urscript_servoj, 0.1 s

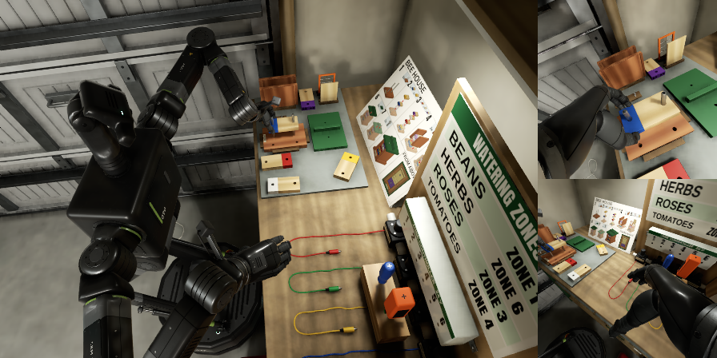R joints 96 72 -65 124 -72 66 -137, 367 -165 257, -19 46 -87, 92 39 0, 96, tips 15 -12 123, 21 106 124, 4 106 125, -13 107 122, -28 104 102. L joints 128 72 -130 138 63 -108 163, 348 393 101, 32 4 -95, 11 -99 -1, 50, tips 15 -14 124, 24 -79 125, 6 -79 125, -10 -43 56, -22 -42 51. Torso joints 285. Base. Camera 486 -492 1015, -12 57 -81, 99 7 -9
servoj([1.6746, 1.2513, -1.1402, 2.1696, -1.2633, 1.1453, -2.3827]) # right
rq_move(0) # right
set_thumb([0.015, -0.012, 0.123]) # right
set_index([0.021, 0.106, 0.124]) # right
set_middle([0.004, 0.106, 0.125]) # right
set_ring([-0.013, 0.107, 0.122]) # right
set_little([-0.028, 0.104, 0.102]) # right
servoj([2.2284, 1.2621, -2.2636, 2.4061, 1.0978, -1.8854, 2.8391]) # left
rq_move(123) # left
set_thumb([0.015, -0.014, 0.124]) # left
set_index([0.024, -0.079, 0.125]) # left
set_middle([0.006, -0.079, 0.125]) # left
set_ring([-0.010, -0.043, 0.056]) # left
set_little([-0.022, -0.042, 0.051]) # left
set_torso([0.285])
set_base([0.000, 0.000, 0.0000])

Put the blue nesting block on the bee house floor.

servoj([1.6731, 1.2515, -1.1410, 2.1700, -1.2640, 1.1439, -2.3833]) # right
servoj([2.0699, 1.2672, -2.2208, 2.3977, 1.0018, -1.8553, 2.8771]) # left
rq_move(162) # left
set_thumb([0.018, -0.048, 0.115]) # left
set_index([0.023, -0.062, 0.122]) # left
set_middle([0.006, -0.062, 0.121]) # left
set_ring([-0.011, -0.043, 0.056]) # left
set_base([0.000, 0.000, -0.0001])
